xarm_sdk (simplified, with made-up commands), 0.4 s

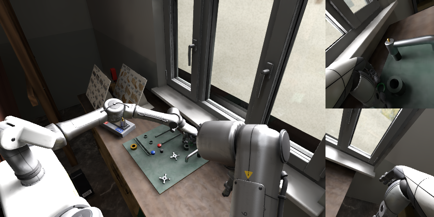R 454 -482 1224, 0 1 -100, 88 -48 0, 104, tips 9 -10 133, 25 112 135, 7 113 135, -11 113 131. L 809 -25 794, 0 0 -100, -58 81 0, 16, tips 16 -28 122, 18 -73 124, 7 -47 80, -11 -44 71. Base. Camera 101 -566 1690, 55 61 -57, 71 -70 -5
right.set_servo_cartesian([454.4, -481.6, 1223.6, -179.9, -0.4, 61.6])
right.set_gripper_position(850)
right.move_thumb(8.8, -10.0, 133.1)
right.move_index(24.9, 112.2, 134.9)
right.move_middle(6.5, 112.7, 135.3)
right.move_ring(-11.4, 113.1, 131.3)
left.set_servo_cartesian([808.9, -24.8, 794.3, 179.9, 0.0, -144.3])
left.set_gripper_position(129)
left.move_thumb(16.0, -28.2, 121.9)
left.move_index(17.8, -73.4, 123.9)
left.move_middle(6.6, -46.8, 80.3)
left.move_ring(-11.0, -43.7, 71.0)
base.move(0.0, 0.0, 0.0)

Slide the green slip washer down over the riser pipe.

right.set_servo_cartesian([454.6, -481.7, 1223.5, -179.9, -0.4, 61.6])
left.set_servo_cartesian([809.0, -25.2, 794.7, 179.9, 0.0, -144.3])
left.set_gripper_position(0)
left.move_thumb(17.4, -37.0, 122.7)
left.move_index(18.8, -64.1, 124.0)
left.move_middle(7.0, -47.0, 79.9)
left.move_ring(-11.0, -43.8, 70.5)
base.move(-0.1, 0.0, 0.0)
